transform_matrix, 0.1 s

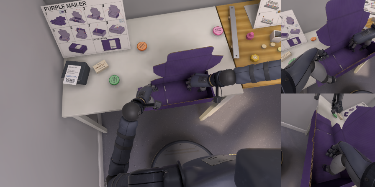R 467 -49 837, 2 0 -100, 42 91 1, 31, tips 14 21 124, 21 66 125, 4 69 125, -13 70 121, -28 72 109. L 416 163 925, -4 -43 -90, -100 9 0, 75, tips 15 -2 125, 21 -91 125, 4 -92 125, -13 -92 122, -27 -90 109. Base. Camera 137 198 1772, 35 4 -94, -11 -99 -8
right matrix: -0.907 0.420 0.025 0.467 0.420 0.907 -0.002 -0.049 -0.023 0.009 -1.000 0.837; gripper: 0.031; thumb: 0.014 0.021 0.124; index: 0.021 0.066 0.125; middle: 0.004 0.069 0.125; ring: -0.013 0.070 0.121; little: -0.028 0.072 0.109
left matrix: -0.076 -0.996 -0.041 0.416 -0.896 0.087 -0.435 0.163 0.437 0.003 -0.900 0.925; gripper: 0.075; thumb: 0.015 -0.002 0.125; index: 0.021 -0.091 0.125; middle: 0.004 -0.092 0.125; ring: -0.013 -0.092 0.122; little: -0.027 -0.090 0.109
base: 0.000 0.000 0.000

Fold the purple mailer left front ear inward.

right matrix: -0.907 0.420 0.027 0.468 0.420 0.907 0.013 -0.051 -0.019 0.023 -1.000 0.821; gripper: 0.016; thumb: 0.016 0.027 0.124; index: 0.021 0.067 0.125; middle: 0.004 0.068 0.125
left matrix: -0.074 -0.996 -0.045 0.418 -0.896 0.086 -0.435 0.163 0.437 0.008 -0.899 0.923; index: 0.021 -0.092 0.126; middle: 0.004 -0.092 0.126; little: -0.028 -0.094 0.108
base: 0.000 0.000 -0.001
